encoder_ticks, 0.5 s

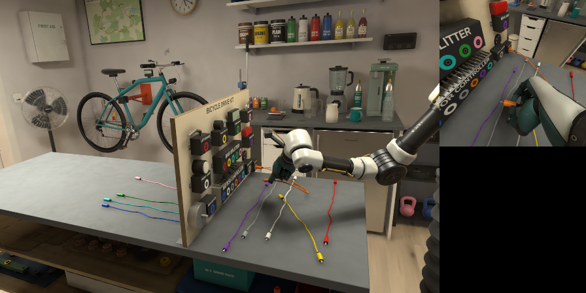R joints 14 26 94 -12 -101 125, 449 -506 98, 48 -14 -87, -51 -85 -15, 1, tips 16 34 106, 18 56 108, 7 45 63, -10 43 56, -22 42 51. Torso joints 412. Base. Camera 854 476 560, -22 -93 -29, -97 24 -5
2209,2349,3121,1907,901,3468,1,16,34,106,18,56,108,7,45,63,-10,43,56,-22,42,51,412,0,0,2048

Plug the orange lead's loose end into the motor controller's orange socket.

2375,2328,2806,1862,1002,3534,0,17,41,103,21,47,103,7,45,63,-10,43,56,-22,42,51,412,0,0,2048
